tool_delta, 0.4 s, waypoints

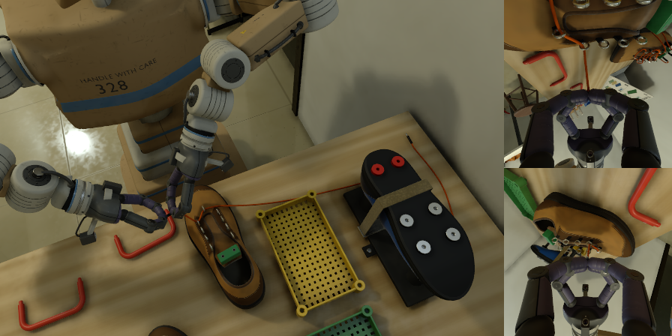R -206 664 256, 76 64 1, -43 50 75, 0, tips 0 -9 131, 0 7 131. L -195 664 263, -39 64 -66, 44 -50 -75, 0, tips 0 9 130, 0 -8 131. Base. Camera 794, -5 88 48, 100 5 0

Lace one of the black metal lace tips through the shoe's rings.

R500500500500500500507t500495500i500504500 L500500500t500487491i500518487 B500500500
